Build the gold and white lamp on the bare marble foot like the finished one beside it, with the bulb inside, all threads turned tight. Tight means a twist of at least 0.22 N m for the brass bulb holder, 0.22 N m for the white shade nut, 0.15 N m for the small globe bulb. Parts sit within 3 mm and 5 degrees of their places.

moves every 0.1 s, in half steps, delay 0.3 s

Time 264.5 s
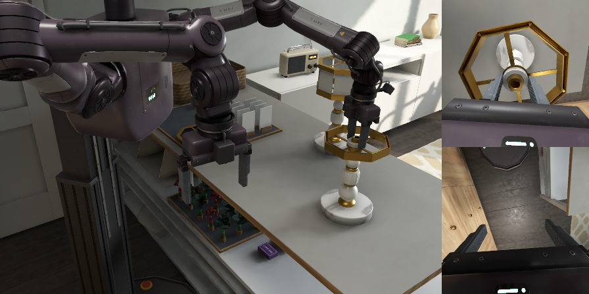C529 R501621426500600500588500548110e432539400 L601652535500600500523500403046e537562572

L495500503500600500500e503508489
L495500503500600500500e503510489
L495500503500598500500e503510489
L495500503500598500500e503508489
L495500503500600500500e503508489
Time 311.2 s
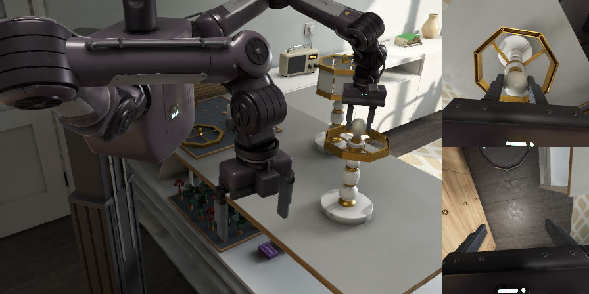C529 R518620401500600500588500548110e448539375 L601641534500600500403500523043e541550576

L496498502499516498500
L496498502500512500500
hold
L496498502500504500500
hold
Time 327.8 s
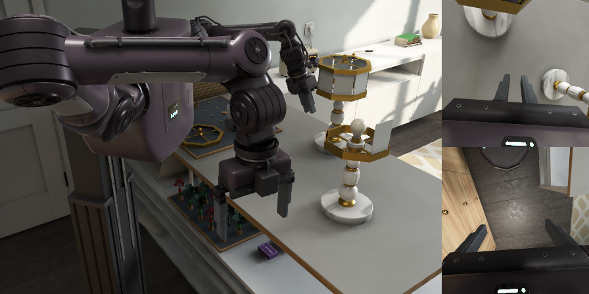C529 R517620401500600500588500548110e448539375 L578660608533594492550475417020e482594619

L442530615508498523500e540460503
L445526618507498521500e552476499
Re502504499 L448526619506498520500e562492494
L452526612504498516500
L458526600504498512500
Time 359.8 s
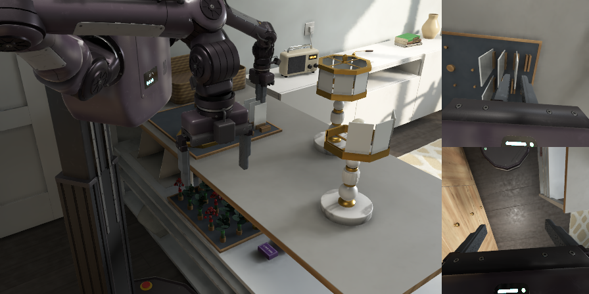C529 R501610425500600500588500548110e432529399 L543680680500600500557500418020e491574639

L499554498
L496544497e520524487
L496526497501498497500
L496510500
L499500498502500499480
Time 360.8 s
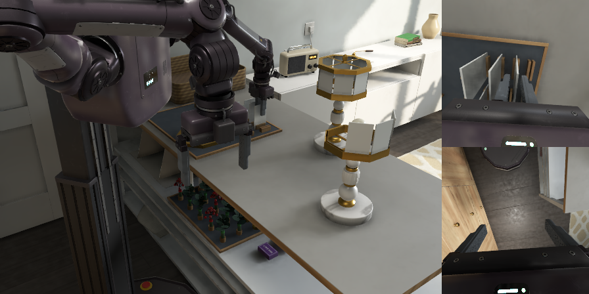C529 R501610425500600500588500548110e432529399 L543694680500600501557500418016e497579636

L497494499
L497480499
L498464496
L501452488
L505444475497500499500
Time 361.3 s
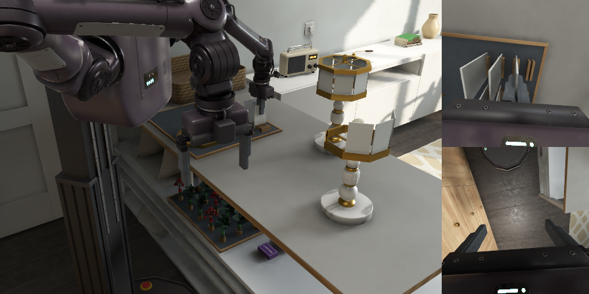C529 R501610425500600500588500548110e432529399 L543693680500600501557501418002e497579636

L514444445496502497500
L524448414496508497500
L533448393494516494500
L536448385493524490500
L537446383489530488500
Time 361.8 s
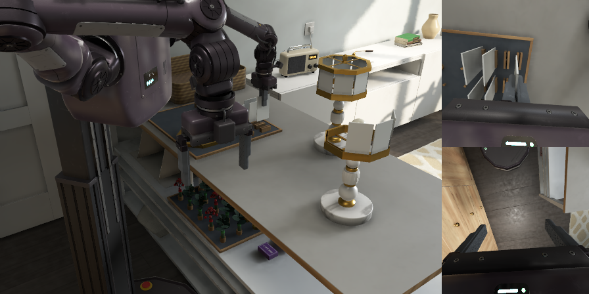C529 R501610426500600500588500548110e432529399 L546680671501600499556499417002e489574640

L538444382488534486500
L538444382491538482500
L539444383492540481500
L540440385493542483500
L539436386496544484500
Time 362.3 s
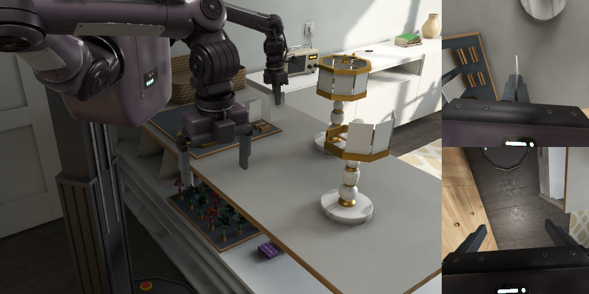C529 R501610425500600500588500548110e432529399 L557666639511599490531487406002e480572642

L538432389501544486500
L538430393505544488500
L537430396509546491500
L534432398511546494500
L526444409512538498500e579490464
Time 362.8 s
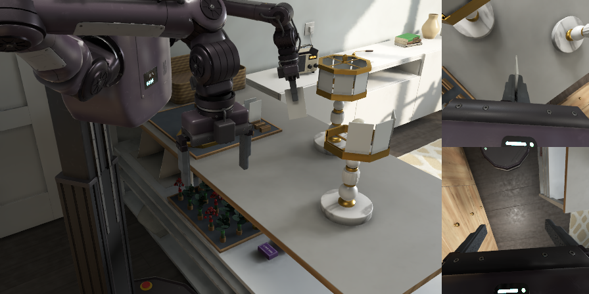C529 R501610425500600500588500548110e432529399 L569648608520596481487484402002e483571642

Re503496501 L518458420512532501500e574482460
L515464422511530503500e570472458
L514464408514532504500e580448438
L513468389516538505500e589430416
L511476378517538507500e586420394
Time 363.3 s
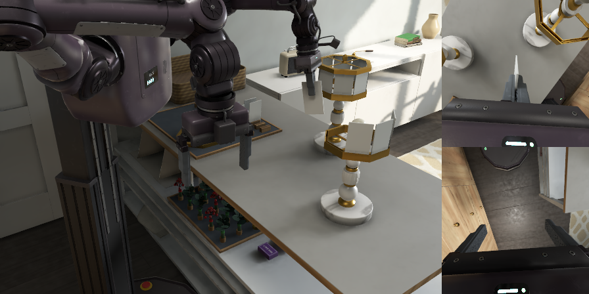C529 R501611425500600500588500548110e432529399 L577634583516598484451494413002e503569634

L508484375516536509500e576420380
L507490383512532509500e556424377
L505494395508528507500e542444380
L502498410506522503500e533472396
L500504420504516503500
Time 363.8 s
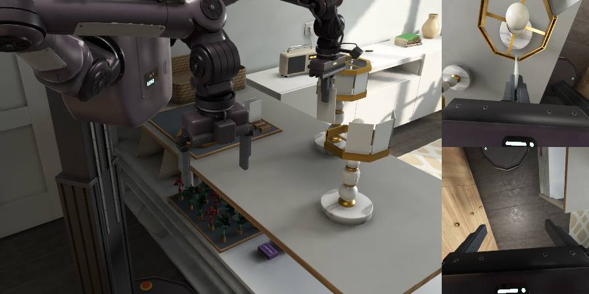C529 R501610425500600500588500548110e432529399 L581627551505600496425501434002e524551610

L501508434501512502500
L501510447501508502500
L499510464
L499510478
L500506491
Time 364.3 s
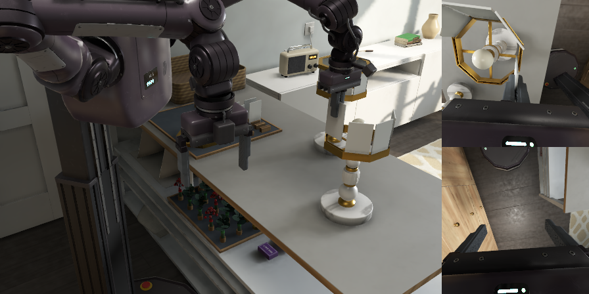C529 R501610425500600500588500548110e432529399 L582628528501600500415501448002e533543584

L497502499
hold
hold
hold
hold
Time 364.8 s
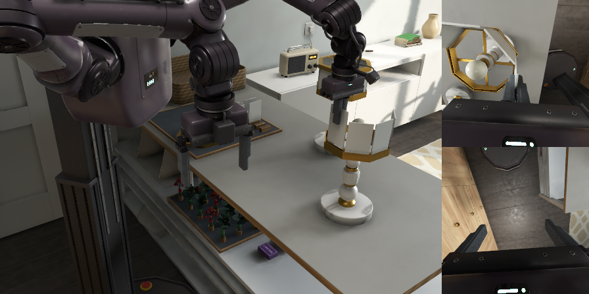C529 R501610425500600500588500548110e431529399 L583630524500600501414501449002e534544578

L497500504
L497500506
hold
hold
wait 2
L499502503
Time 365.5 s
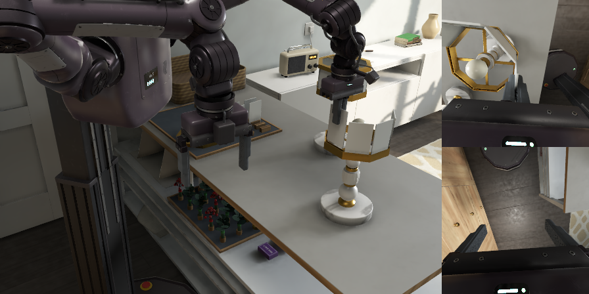C529 R501610425500600500588500548110e432529399 L583630524500600500414501449002e534544579

L499508503
L497510504
L496510502
L496508502
L498508501
L499510503
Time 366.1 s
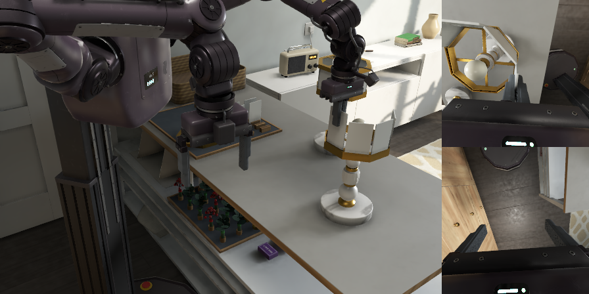C529 R501610425500600500588500548110e432529399 L583632524500600500414501449002e534545579

L497510504
L497510504
L498508501
L498508501
L496508502
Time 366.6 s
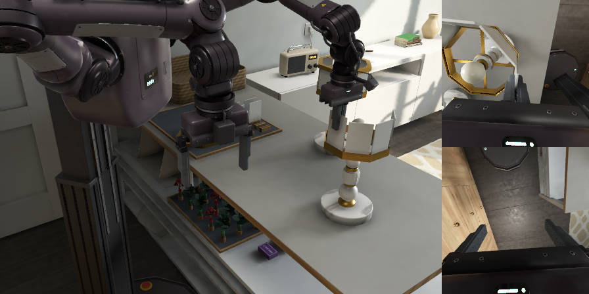C529 R501610425500600500588500548110e432529399 L583635524500600500414501449002e535546579

L497504504
hold
hold
hold
hold
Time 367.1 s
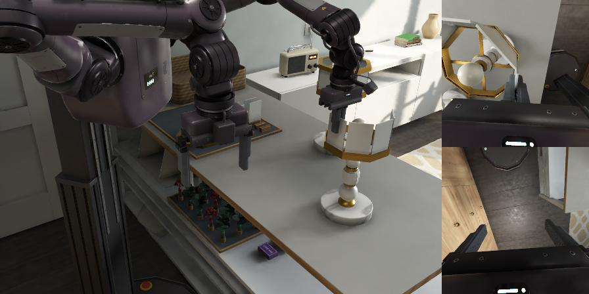C529 R501610425500600500588500548110e432529399 L583637524500600500414501449002e535548579

hold
L498498501500500500518
hold
hold
hold
